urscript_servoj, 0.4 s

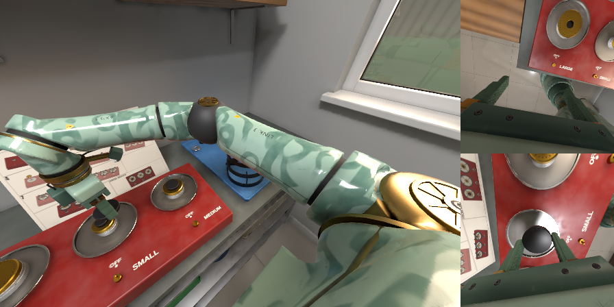R joints 100 -1 -91 69 -123 110 106, 504 51 160, 0 0 -100, -95 -31 0, 56. L joints 158 73 -130 122 154 -121 86, 357 354 283, 0 0 -100, 0 -100 0, 110. Torso joints 333. Base. Head -41 40. Camera 132 -56 519, 58 -50 -64, -65 -76 0
servoj([1.7394, -0.0113, -1.5838, 1.2045, -2.1402, 1.9128, 1.8556]) # right
rq_move(125) # right
servoj([2.7575, 1.2753, -2.2775, 2.1284, 2.6948, -2.1127, 1.5018]) # left
rq_move(0) # left
set_torso([0.333])
set_base([0.000, 0.000, 0.0000])
set_head([-0.7086, 0.6970])

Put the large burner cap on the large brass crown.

servoj([1.7401, -0.0140, -1.5842, 1.2013, -2.1401, 1.9135, 1.8549]) # right
rq_move(147) # right
servoj([2.7575, 1.2781, -2.2780, 2.1275, 2.6941, -2.1142, 1.5002]) # left
set_base([0.002, 0.096, 0.0000])
